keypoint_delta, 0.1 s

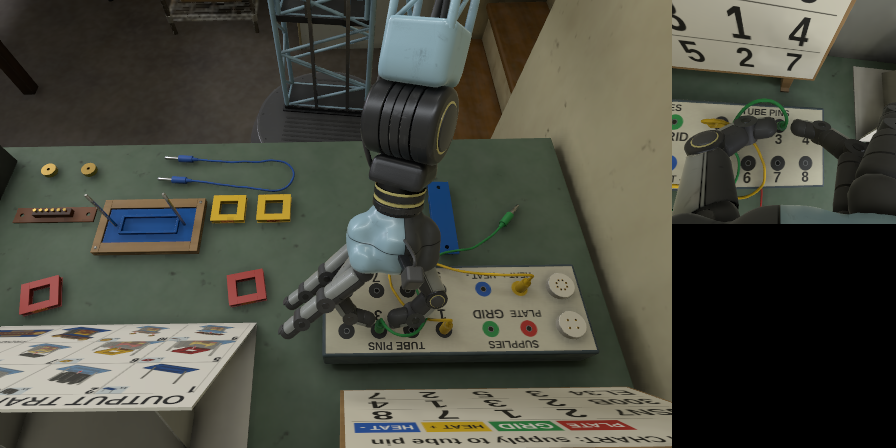R 52 567 157, -8 83 -56, -100 -10 0, 16, tips 0 -21 158, 30 125 157, 0 18 160, -30 122 159. Camera 678, -1 88 48, 100 2 0

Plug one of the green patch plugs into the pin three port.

R500499499493500500506501500t500505500i500500500m500495500r500504497
